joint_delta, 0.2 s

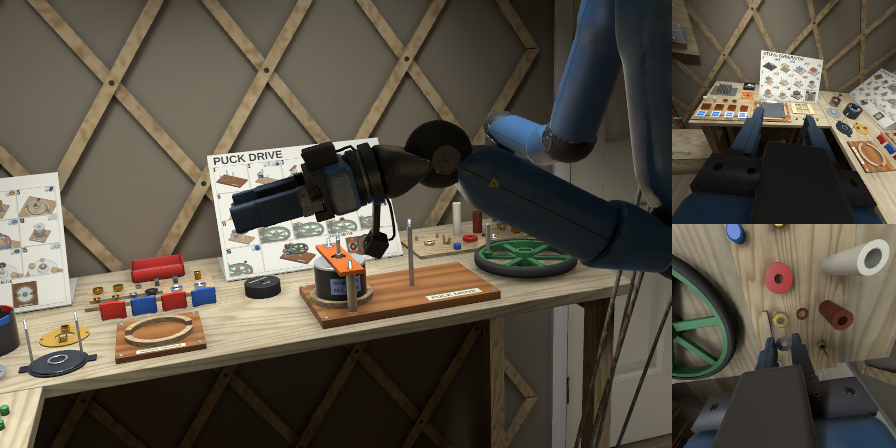R joints 59 22 72 0 -94 -96, 332 -638 60, 0 0 -100, 59 -81 0, 23. L joints 25 -17 137 0 -42 0, 481 402 344, 89 41 -20, 42 -91 0, 56. Torso joints 796. Base. Camera 119 1093 531, 34 -91 -26, -94 -33 -7

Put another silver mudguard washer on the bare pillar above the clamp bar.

R449472571500458556478 L500500499500500500500 B500500500
